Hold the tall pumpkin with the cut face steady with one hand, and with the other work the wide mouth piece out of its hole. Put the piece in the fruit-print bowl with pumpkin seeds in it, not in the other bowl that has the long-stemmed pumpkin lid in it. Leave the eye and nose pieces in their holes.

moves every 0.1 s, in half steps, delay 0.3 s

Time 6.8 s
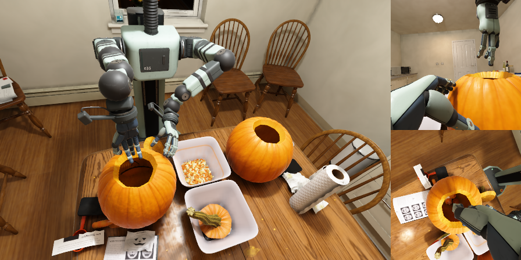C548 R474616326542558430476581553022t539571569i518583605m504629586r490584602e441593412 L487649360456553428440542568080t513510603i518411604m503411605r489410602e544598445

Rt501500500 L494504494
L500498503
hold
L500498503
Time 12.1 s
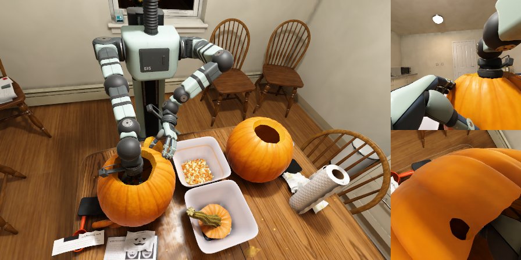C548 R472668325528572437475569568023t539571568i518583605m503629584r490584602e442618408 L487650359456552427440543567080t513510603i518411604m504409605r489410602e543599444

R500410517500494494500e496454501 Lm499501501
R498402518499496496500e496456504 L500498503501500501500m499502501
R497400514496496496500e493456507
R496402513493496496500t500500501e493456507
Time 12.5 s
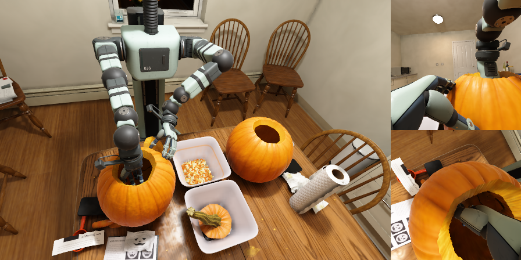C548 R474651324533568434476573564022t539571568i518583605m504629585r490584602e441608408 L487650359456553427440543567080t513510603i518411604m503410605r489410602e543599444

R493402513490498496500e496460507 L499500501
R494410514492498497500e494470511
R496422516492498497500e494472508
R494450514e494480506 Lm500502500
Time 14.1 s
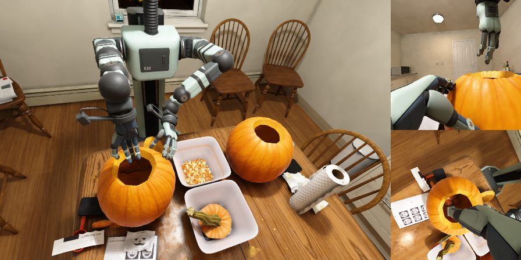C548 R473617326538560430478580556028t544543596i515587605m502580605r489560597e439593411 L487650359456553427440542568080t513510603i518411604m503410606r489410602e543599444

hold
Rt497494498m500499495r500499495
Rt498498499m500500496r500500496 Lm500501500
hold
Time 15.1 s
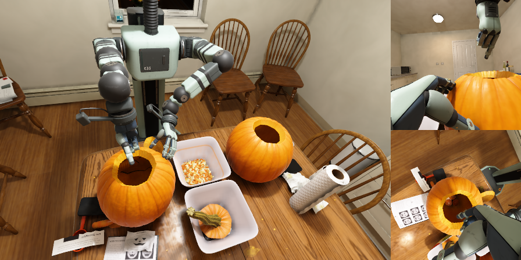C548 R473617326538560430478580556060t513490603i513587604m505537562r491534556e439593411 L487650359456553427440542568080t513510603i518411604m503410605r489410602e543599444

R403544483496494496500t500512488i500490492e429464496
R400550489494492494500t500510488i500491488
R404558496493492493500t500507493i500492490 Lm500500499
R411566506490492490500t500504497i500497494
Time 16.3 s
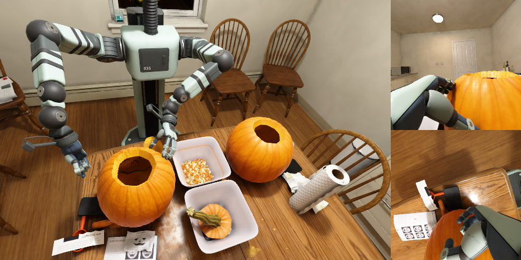C548 R431654332560532426488594530023t513515590i513565591m505537562r491534555e380583419 L486650359456553427440543568080t513510603i518411604m503410605r489410602e543599444

R520558592480494488500 Lm500501500
R529554595479496487500
R539548594478496486500
R553540583476496487500
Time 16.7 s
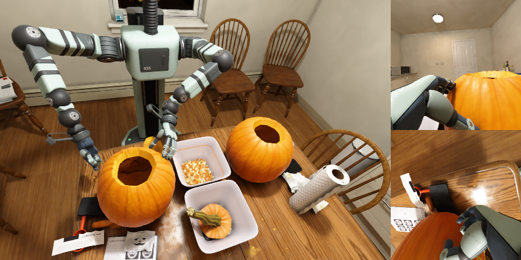C548 R433669351566513426497599514025t513514591i513565591m505537563r491534555e366593424 L486650359456553427440542568080t513510603i518411604m504410605r489410602e543599444

R566534567475498486500 Lm500502501
R573530535476500487500
R575524505480500488500
R567516491486500491500
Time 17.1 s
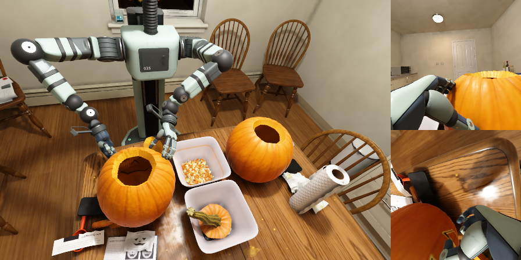C548 R443678370568493427507600497025t513513590i513565591m505537563r491534555e365608420 L486650359456553427440543568080t513510603i518411604m503410605r489410602e543599444

R548510486492500494500 Lm500501500
R524504490
hold
hold
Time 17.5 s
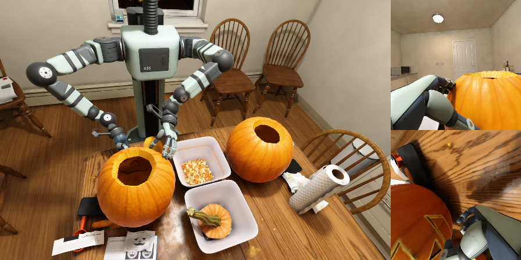C548 R458682370567479429514598484025t513513590i513565591m505537563r491534555e378619410 L487650359456553427440543568080t513510603i518411604m504411606r489410602e543599444

hold
R503498500
R507500496
R510500496
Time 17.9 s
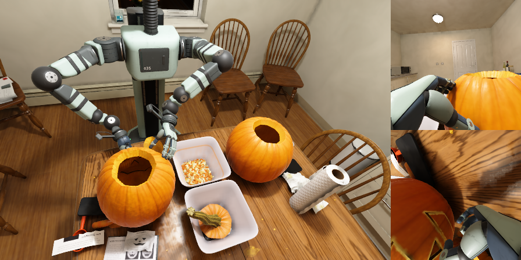C548 R459683369566478429515597484025t513513590i513565591m505537563r491534555e378619410 L486650359456553427440543568080t513510603i518411604m504410605r489410602e543599444

R509498497
R507498496
R507498496
R509500497 Lm499501500
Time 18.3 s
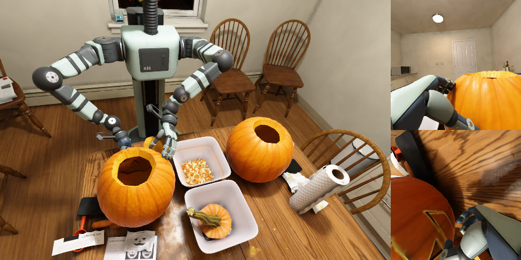C548 R461683368567478429515598484025t513513590i513565591m505537563r491534555e380619409 L486650359456553427440542568080t513510603i518411604m504410605r489410602e543599444

R510500496
R509500497
R507498496 Lm500501500
R507498496
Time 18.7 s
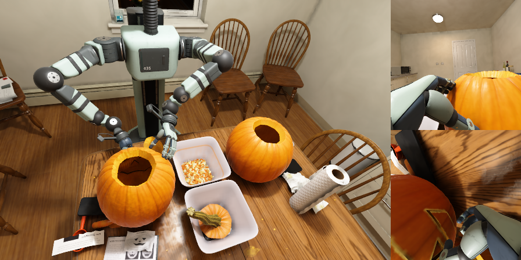C548 R462683367567478429515597484025t513513590i513565591m505537563r491534555e382618408 L486650359456553427440543568080t513510603i518411604m503410605r489410602e543599444

R506498494
R504498496
R504498496
R506498494
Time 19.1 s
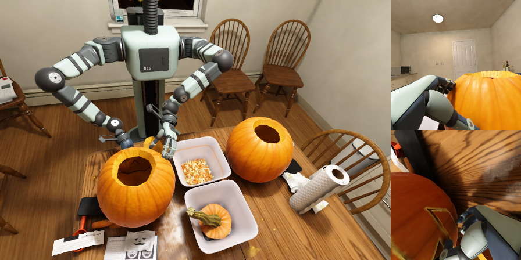C548 R464683365567478429515598484025t513513590i513565591m505537563r491534555e383618407 L486650359456553428440542568080t513510603i518411604m503411605r489410602e543599444

R504498493
R500498503
Lm500499500
hold
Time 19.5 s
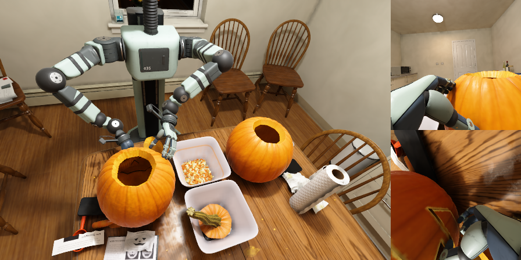C548 R464683364567478429515598484025t512514590i513565591m505537563r491534555e384618407 L486650359456553428440543568080t513510603i518411604m503411605r489410602e543599444

R500498503
hold
hold
Rt501503500i500497500
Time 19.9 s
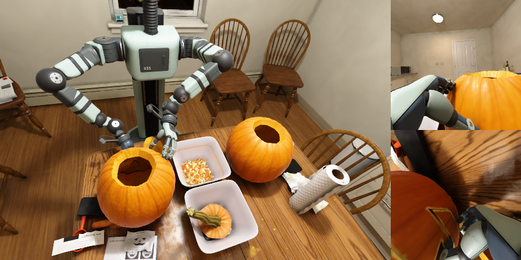C548 R464683364567478429515598484025t513513590i513565591m505537563r491534555e383618407 L486650359456553428440542568080t513510603i518411604m503410605r489410602e543599444

Rt501504500i501495500 L500500500
Ri501495500
Rt500503500i500495500
Rt499497500i500495500 Lm500501500
Rt500497500i501495500
Ri501495500
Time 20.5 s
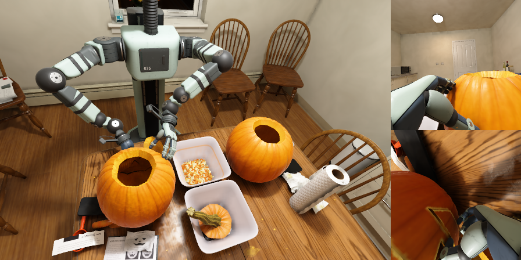C548 R464683365567478429515598484019t514517590i514560591m505537563r491534555e383618407 L486650358456553427440543568080t513510603i518411604m503409605r489410602e543599444

R500498506t500502500i500498499m500500499 Lm500502501
R497496511t500507499i500495498m500500497r500500498
R497498517t501511498i502492496
R497498517t501510497i502491495m500500497r500500498 L500498503
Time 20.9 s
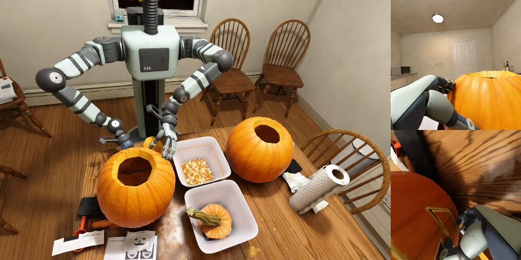C548 R464683365567478429515598484019t513514590i515556592m505537563r491534555e383618407 L486650358456553427440543568080t513510603i518411604m503409605r489410602e543599444

R496498516t501511497i502489495m500500497r500500498
Rt501508498i501493498r500500498 Lm500503501
Rt500495503i499505505m500500504r500500503
Rt500496503i499503505
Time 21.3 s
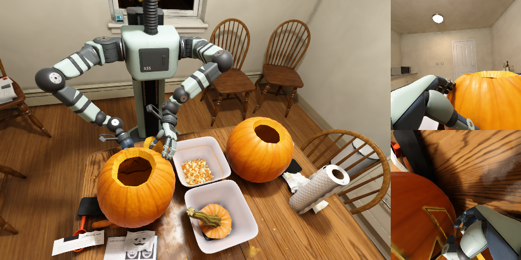C548 R463683367567478429515598484005t514525588i516548587m505537559r491534553e382619408 L486650358456553427440543568080t513510603i518411604m503410605r489410602e543599444

Rt500500502i499499503 Lm501503500
Ri500496501
Rt500504500i500495500
Rt500505500 Lm500502500
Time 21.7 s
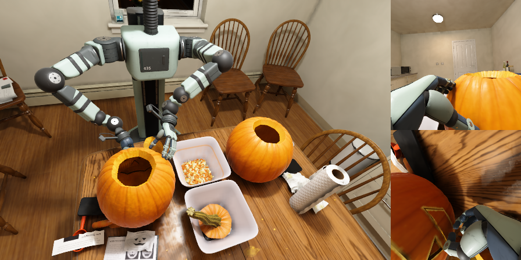C548 R463683368567478429515598484005t515525590i516548591m505536562r491534555e382619408 L486650358456553427440543568080t513510603i518411604m503410606r489410602e543599444

Rt500499500i499507500
Rt500495500i499511500
Rt499491500i498513500
Rt499489501i499512500
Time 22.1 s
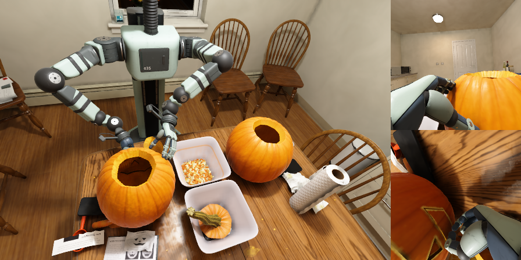C548 R463683368567478429515598484000t515530591i516544592m505537562r491534555e382619408 L486650358456553427440543568080t513510603i518411604m504411605r489410602e543599444

Rt499489501i499511500
Rt499491501i499508500
Rt499495499 Lm499501501
Rt500498499
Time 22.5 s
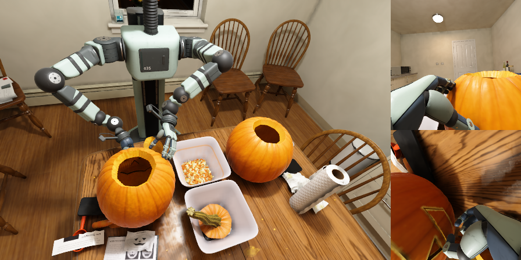C548 R463683368567478429515598484016t514519591i514559592m505537562r491534555e382619408 L486650358456553427440543568080t513510603i518411604m504411605r489410602e543599444

hold
hold
hold
Lm500501500
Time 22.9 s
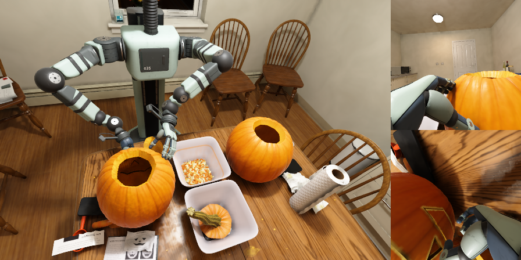C548 R463683368567478429515598484025t513513591i513565592m505537562r491534555e382619408 L486650358456553427440543568080t513510603i518411604m503410606r489410602e543599444

R503498503
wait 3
R501500501 Lm500501500
R500498497499500499500
R499496493497498497500
R497496491
R499498493
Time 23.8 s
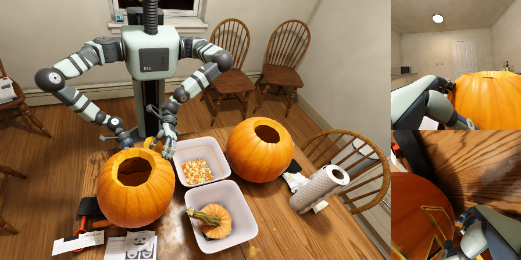C548 R463683368567478429515597484025t513513591i513565592m505537562r491534555e382619408 L486650358456553427440543568080t513510603i518411604m503410605r489410602e543599444

R501498493
R506498494
R506498494499500499500
R506498494 Lm499501500
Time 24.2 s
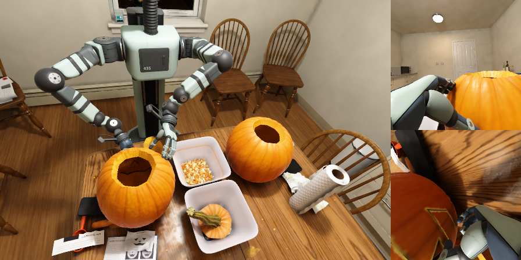C548 R463683365567476430516597483025t513513591i513565592m505537562r491534555e382619408 L486650358456553427440543568080t513510603i518411604m503410605r489410602e543599444

R506498494
R506496494
R500498503
hold
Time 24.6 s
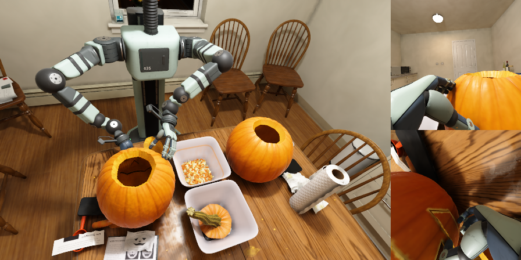C548 R464683364567476430517597482025t513514590i513565592m505537562r491534555e383619407 L486650358456553428440542568080t513510603i518411604m503411605r489410602e543599444

Lm501500500
hold
hold
hold
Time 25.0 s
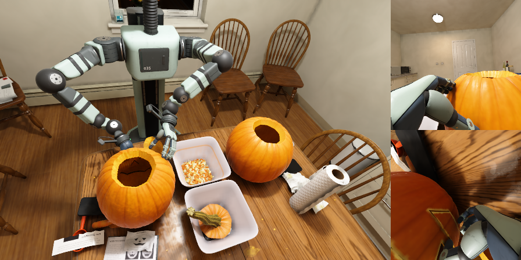C548 R464683364567475430517597482025t513513590i513565592m505537562r491534555e383619407 L486650358456553428440542568080t513510603i518411604m503411605r489410602e543599444

R501496504t500502500i500497500
Rt501504500i501495500
Ri501495500
R501498501i500495500
Rt499497500i500495500
Ri500495500
Ri501495500
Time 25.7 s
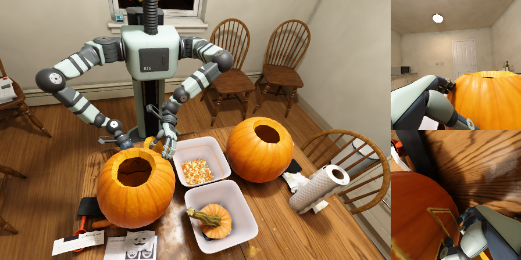C548 R464683364567475430517597482020t514516590i514561592m505537562r491534555e383619407 L486650358456553428440542568080t513510603i518411604m503411605r489410602e543599444

Rt500502500i500498499
Rt501506499i501495497m500500498r500500498
Rt501509498i501492496m500500497 Lm500499500
Rt501508498i502491496r500500497
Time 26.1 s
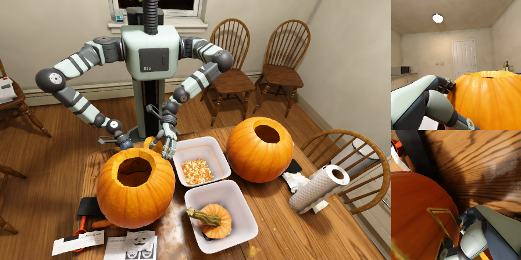C548 R464683364567476430517597483020t513514590i514556592m505537562r491534555e383619407 L486650358456553428440542568080t513510603i518411604m504411605r489410602e543599444

R500498503t501509498i502489496m500500497
Rt501510497i502487494r500500498
Rm500500497r500500498
Rr500500498
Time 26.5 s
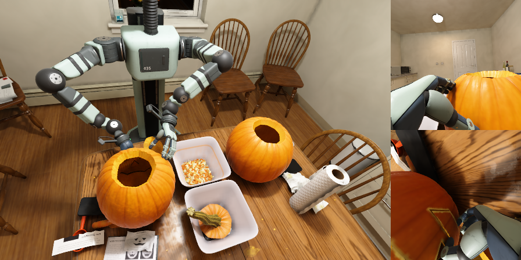C548 R464683364567475430517597482016t513518590i514557592m505537560r491534553e383619407 L486650358456553428440542568080t513510603i518411604m504410605r489410602e543599444

Rm500500497r500500498
hold
R501498504m500500498r500501498
R498498510
R497498514m500501498r500501498
R496498518 L500498503m500501500
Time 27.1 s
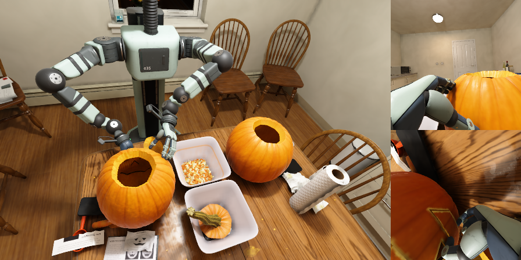C548 R464683364567475430517597482016t513519591i514557592m505537555r491534549e383619407 L486650358456553428440542568080t513510603i518411604m504410605r489410602e543599444

R496498518t499507497i502489495r500501499
R497498511t499503498i501493497
Ri501493498 L501500501
hold
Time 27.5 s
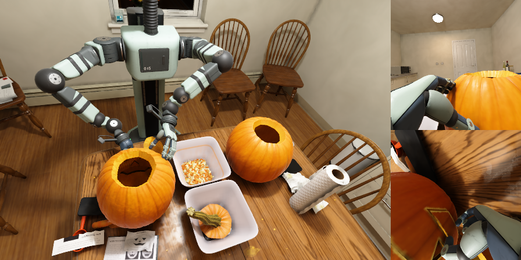C548 R463683367567476430517597482016t514519591i514556592m505538553r491535547e381620408 L486650358456553428440542568080t513510603i518411604m504410605r489410602e543599444

hold
Rt499502498i501495498
Rt500501500i500499500
Rt500499500i500501500
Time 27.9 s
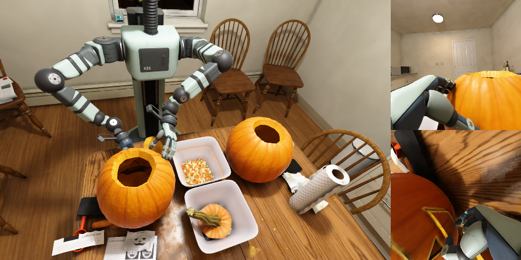C548 R462683367567476430517597482016t514519591i514557592m505538553r491536547e381620408 L486650358456553427440543568080t513510603i518411604m504410605r489410602e543599444

Lm499501501
Rt500498500i500501500
Rt500498500i500501500
Rt500496500i500504500
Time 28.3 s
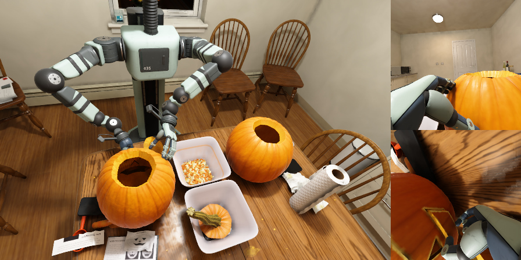C548 R462683367567475430517597482016t514519591i514557592m505538553r491536547e381620408 L486650358456553427440543568080t513510603i518411604m504410605r489410602e543599444

Rt499494499i499508499m500499504r500499503
Rt499496499m500500505r500498505
Rt499499499m500500505r500498506
Rt500501500i500501500m500500505r500499505
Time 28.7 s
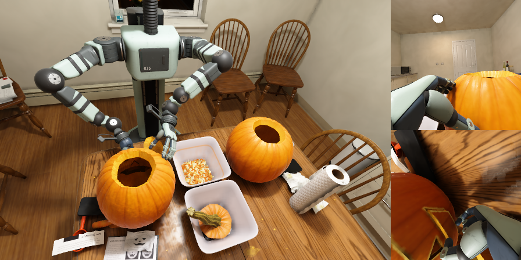C548 R462683367567475430517597482023t514514591i514562592m505537554r491536548e381620408 L486650358456553427440543568080t513510603i518411604m503410606r489410602e543599444

Rm500499504
R501498501m500499503r500500502 Lm500502500
R504498496m500500502
R504498490
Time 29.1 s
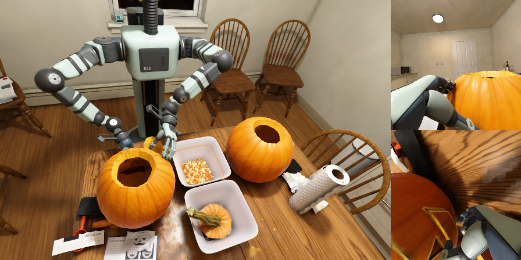C548 R462683367567475430517597482026t513513591i513566591m505537560r491534554e381620408 L486650358456553427440543568080t513510603i518411604m503410606r489410602e543599444

R506498489
R504498490
R504498496
hold
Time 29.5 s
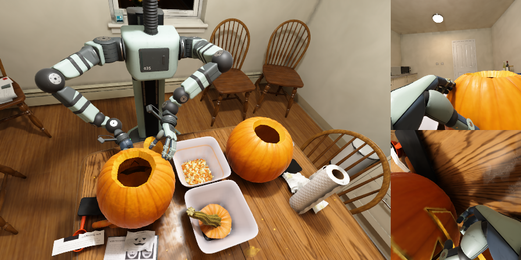C548 R463683365567475430517597482025t513513591i513566591m505537562r491534555e382619408 L486650358456553427440543568080t513510603i518411604m503410605r489410602e543599444

hold
R500498503i500499500 Lm500502500
Rt500504500i500496500
Rt501504500i501495500
Ri501495500
Ri500495500
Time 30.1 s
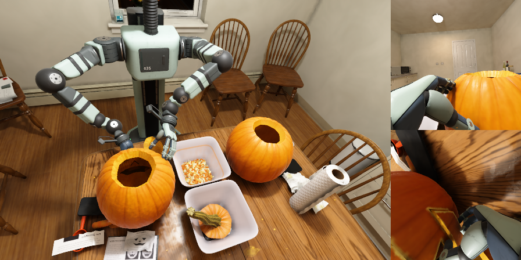C548 R464683364567475430517597482025t513513591i513565591m505537562r491534555e383619408 L486650358456553427440543568080t513510603i518411604m503410605r489410602e543599444

Rt499497500i500495500
Ri500495500
Rt500501499i500499499
Rt501507499i501495498m500500499r500500499
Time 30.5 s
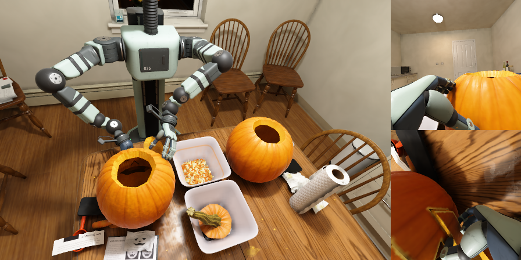C548 R464683364567475430517597482019t514516591i514559592m505537562r491534555e383619408 L486650358456553427440542568080t513510603i518411604m503411605r489410602e543599444

Rt501512498i502491496m500500497r500500497
Rt501512497i502489495
Rt501512497i502488495m500500497r500500498 Lm500500501
Rm500500497r500500498
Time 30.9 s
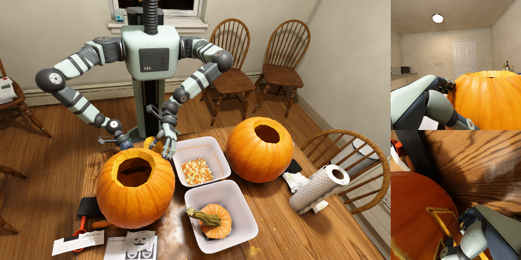C548 R464683364567476430517597482017t514517591i514557592m505537561r491534554e383619408 L486650358456553427440542568080t513510603i518411604m503411605r489410602e543599444

Rr500500498
Rt501511496m500500497r500500498
hold
R499500507i502487494m500500498r500501498
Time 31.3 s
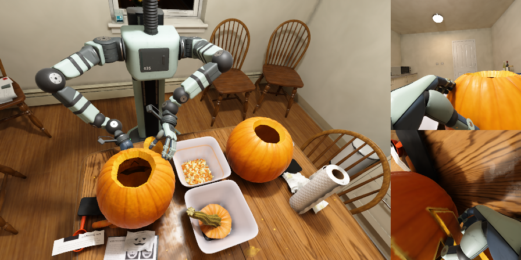C548 R463683364567476430517597482016t514518591i514558592m505537557r491534551e383619408 L486650358456553427440543568080t513510603i518411604m503410606r489410602e543599444

R497500517m500500498 Lm500500499
R493500527
R490498532i502487494m500501498r500501498
R488496534
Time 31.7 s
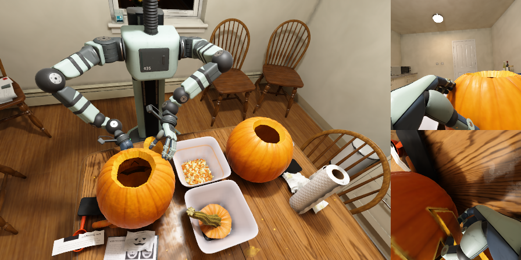C548 R463683365567476430517597482016t514519590i514558592m505537555r491535549e382619408 L486650358456553427440542568080t513510603i518411604m504410606r489410602e543599444

R491498534 Lm499501500
R493500530 L500498503m500500501
R494500523
R496498516
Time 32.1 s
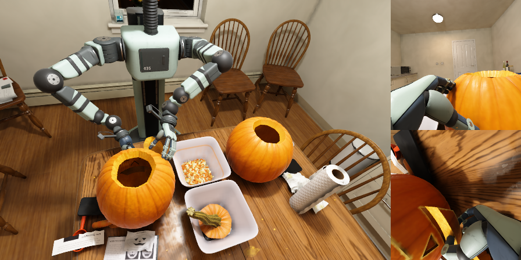C548 R461683372567476430517597482015t515520590i514558592m505538553r491535547e379621409 L486650358456553428440542568080t513510603i518411604m503410605r489410602e543599444

Rt499508498r500501500
Lm500501500
hold
hold
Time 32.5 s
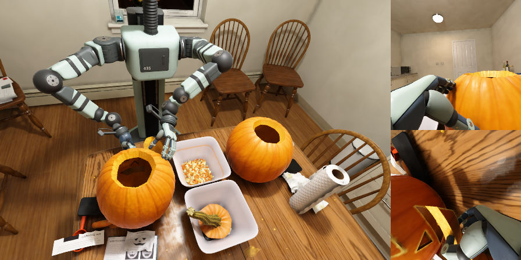C548 R460683375567475430517597482015t515520590i514558592m505538553r491536547e378622410 L486650358456553427440542568080t513510603i518411604m503410606r489410602e543600444

R499494504499504504500 L513486519
R494490506500508508500 L529470538501500501500m500501500
R494482508500512514500 L550456554501500504500
R491472511500514517500 L564450563504498507500
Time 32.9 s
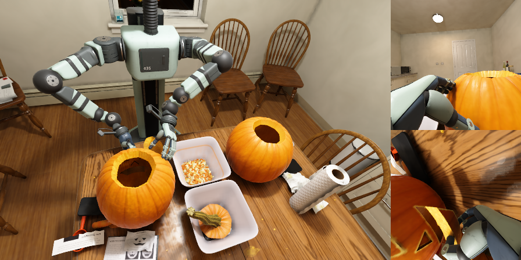C548 R459683375566476429516597482015t514520590i514558592m505538553r491536547e378622410 L487649359456553428440542568080t513510603i518411604m503410605r489410602e544599445

R494464514498514518500 L564456557506498509500
R498456513497512520500 L556464546503498509500
R503454511498508518500i503486493e514430500 L549470539504498507500
R508452509497504517500e538412499 L548470537504498507500
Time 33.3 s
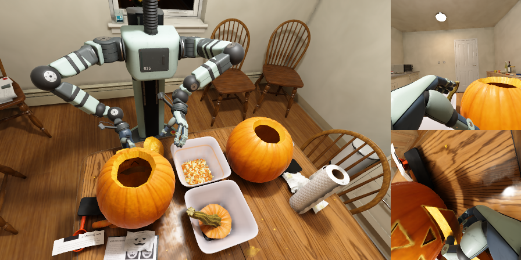C548 R457678377561484423502598481015t514520590i514558592m505538553r491536547e378616410 L499640371454553429437538568080t513510603i518411604m503411605r489410602e558593457

R517454509494498517500e564402496 L548470537503500506500
R525454509494494517500e581412497 L548470537503500506500
R532456507496492516500e586428499 L551470540504498507500
R549458505496488518500e593436504 L560462550503498509500
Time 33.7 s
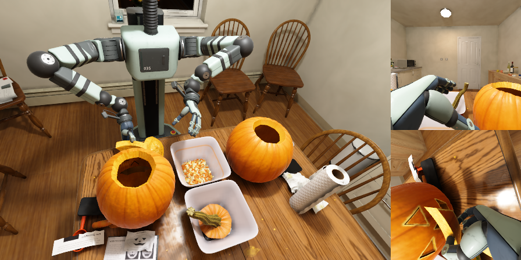C548 R460668379562490422489597478015t514520590i515558592m505538553r491536547e386598410 L510634379452552429435533569080t513510603i518411604m503411605r489410602e568590469

R568466506497480523500 L572456559504498510500
R572476513503478525500 L577456562504496513500
R568484518508478526500 L579456563504496513500e539538608
R562494512512480524500 L577458564504496513500e531552606
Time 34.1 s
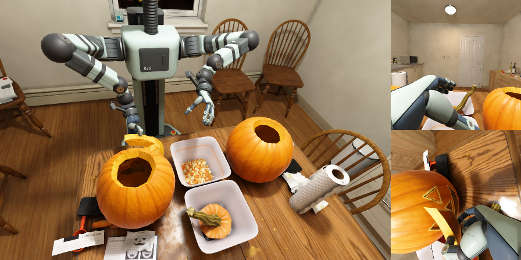C548 R471660380571496429478594473015t514520590i515558592m505538553r491536547e404584411 L523626389449551430432526568080t513510603i518411604m503411605r489410602e578590487

R561498505517480526500 L577460564504496513500
R565498492520482526500 L576460563503496511500
R571494484518484524500 L573462563503496511500
R578490477520484523500 L567466560503496511500
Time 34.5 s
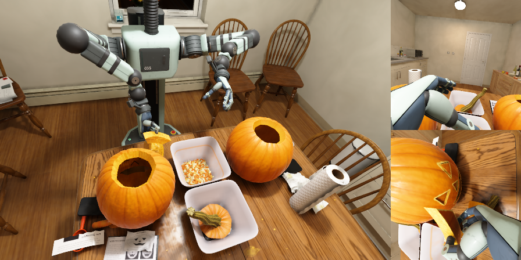C548 R486659383580517442464590476015t514520590i515558592m505538553r491536547e414578414 L540617403447547430428517567080t513510603i518411604m503411605r489410602e585601511

R584488471520484523500 L559468554501496510500
R587492471518486521500 L543474541501498507500
R582498475517490520500 L528482529501500504500
R575504482515492516500 L513490516
